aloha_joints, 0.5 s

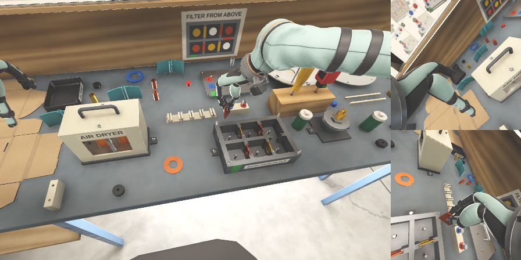R joints 84 74 -73 114 105 -65 37, 481 -173 973, -14 -7 -99, 73 67 -15, 0, tips 12 33 104, 20 44 105, 5 46 105. L joints 64 84 -34 129 104 -101 91, 459 260 1076, 0 0 -100, -100 1 0, 81, tips 13 10 103, 18 -89 104, 3 -90 105. Torso joints 234. Base. Head -10 46. Camera 142 -14 1349, 58 -13 -81, -18 -98 3
[1.125, 1.468, -0.589, 2.244, 1.814, -1.764, 1.593, 1.00, 0.013, 0.010, 0.103, 0.018, -0.089, 0.104, 0.003, -0.090, 0.105, 1.458, 1.284, -1.273, 1.994, 1.827, -1.137, 0.649, 0.00, 0.012, 0.033, 0.104, 0.020, 0.044, 0.105, 0.005, 0.046, 0.105, 0.234, 0.000, 0.000, 0.000, -0.183, 0.801]

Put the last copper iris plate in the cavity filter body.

[1.126, 1.467, -0.590, 2.243, 1.814, -1.766, 1.593, 1.00, 0.013, 0.010, 0.103, 0.018, -0.089, 0.104, 0.003, -0.090, 0.105, 1.415, 1.520, -1.311, 2.138, 1.774, -1.157, 0.950, 0.00, 0.014, 0.041, 0.102, 0.019, 0.039, 0.103, 0.005, 0.042, 0.103, 0.234, 0.000, 0.000, 0.000, -0.183, 0.801]
